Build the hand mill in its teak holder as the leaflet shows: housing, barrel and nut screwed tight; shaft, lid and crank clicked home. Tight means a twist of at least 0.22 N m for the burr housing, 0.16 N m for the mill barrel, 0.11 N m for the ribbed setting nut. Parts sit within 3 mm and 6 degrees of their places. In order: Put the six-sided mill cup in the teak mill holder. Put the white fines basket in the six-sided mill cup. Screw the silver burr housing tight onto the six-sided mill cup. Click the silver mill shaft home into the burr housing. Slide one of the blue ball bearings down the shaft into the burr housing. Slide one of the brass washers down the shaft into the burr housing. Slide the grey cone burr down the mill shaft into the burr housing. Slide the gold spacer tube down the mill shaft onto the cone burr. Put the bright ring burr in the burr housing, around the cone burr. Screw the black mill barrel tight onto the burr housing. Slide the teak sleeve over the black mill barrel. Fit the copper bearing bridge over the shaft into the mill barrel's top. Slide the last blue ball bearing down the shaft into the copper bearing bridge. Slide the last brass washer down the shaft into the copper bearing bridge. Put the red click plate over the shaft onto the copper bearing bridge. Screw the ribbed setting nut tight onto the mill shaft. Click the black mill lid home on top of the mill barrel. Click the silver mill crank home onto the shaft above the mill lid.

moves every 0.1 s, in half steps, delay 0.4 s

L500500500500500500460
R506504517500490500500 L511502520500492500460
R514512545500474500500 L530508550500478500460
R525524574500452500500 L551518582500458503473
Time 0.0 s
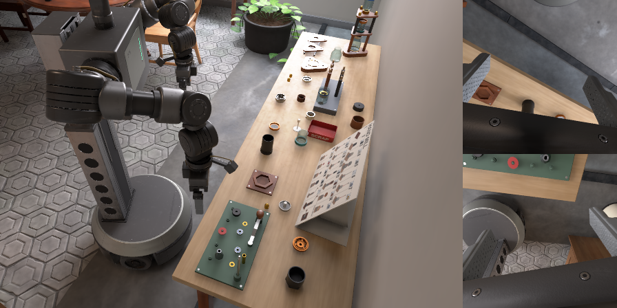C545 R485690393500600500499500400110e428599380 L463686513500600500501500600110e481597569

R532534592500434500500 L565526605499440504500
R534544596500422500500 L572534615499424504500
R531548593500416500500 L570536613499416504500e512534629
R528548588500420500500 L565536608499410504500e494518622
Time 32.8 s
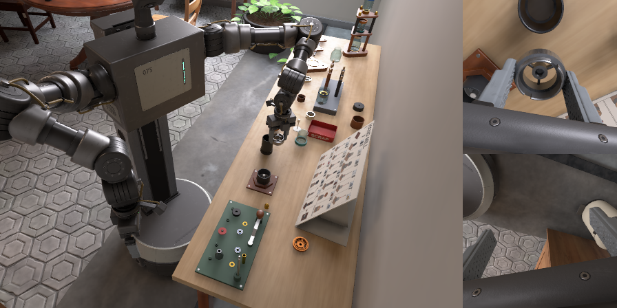C545 R441709370500600500516500401110e391602374 L555737499500600500592500538054e580644544

L462544442
L477538474
L493514490499500499500
hold
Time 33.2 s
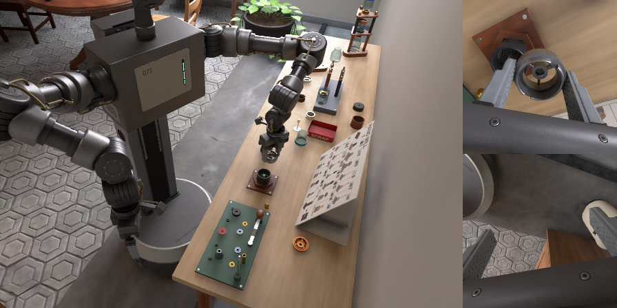C545 R440709370500600500516500401110e391601374 L545741475499600501584500554054e576647518

L500502503
hold
L500500500
hold
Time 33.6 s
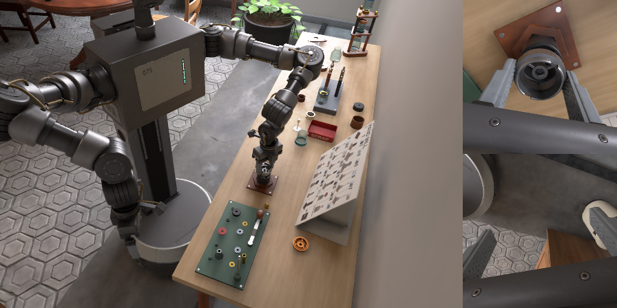C545 R441709370500600500516500401110e391602374 L541747470500600500584500555054e574651513

L500500500
L500506500
L500512500
L501518501
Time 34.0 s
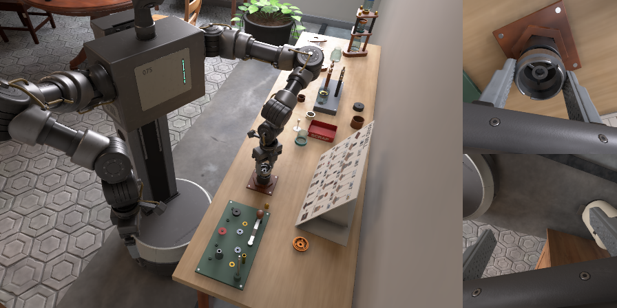C545 R440709370500600500516500401110e391602374 L541747470500600500584500555054e574651513

L501516501
hold
L500502500
hold
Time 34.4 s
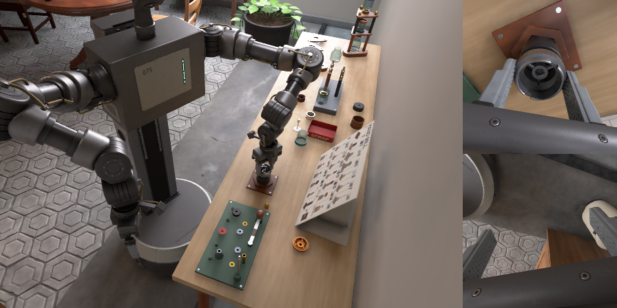C545 R440709370500600500516500401110e391602374 L542749470500600500584500554054e574653513

hold
L500502500500524500500
L500502500500552500500e497488492
L500502500501588499500
L500502500501612499500
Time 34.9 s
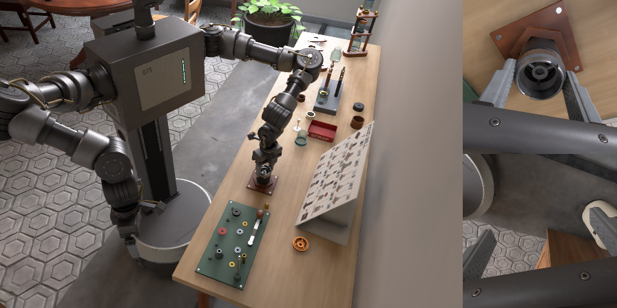C545 R440709370500600500516500401110e391602374 L542750470500600500584500554054e574654513

L501502501500626500500
Re501500499 L501502501500628500500e497484492
L501502501500630500500
L501502499499630499500
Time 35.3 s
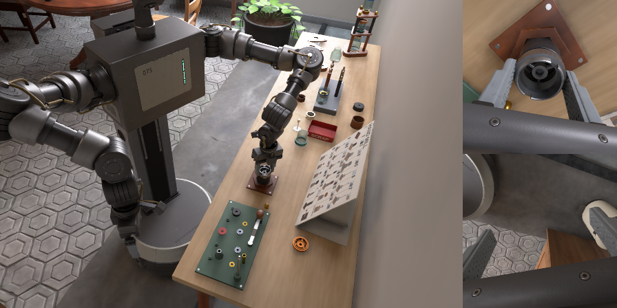C545 R440709370500600500516500401110e390602374 L542750470500600500599500516054e574651512

L501502499499630499500e497484489
L501502499499630499500
L501502499499630499500
L503502497499630499500e496482490
